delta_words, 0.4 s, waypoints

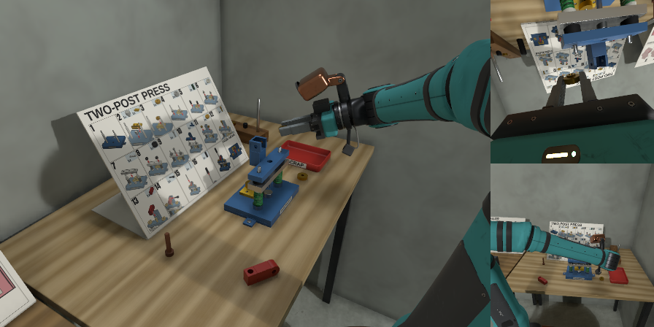R 103 351 767, -91 34 21, -23 0 -97, 27. Camera 530, 1 51 86, 100 -1 0

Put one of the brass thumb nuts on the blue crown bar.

R left 10 down 25 near 14 tipaway 2 tipleft 8 close 26
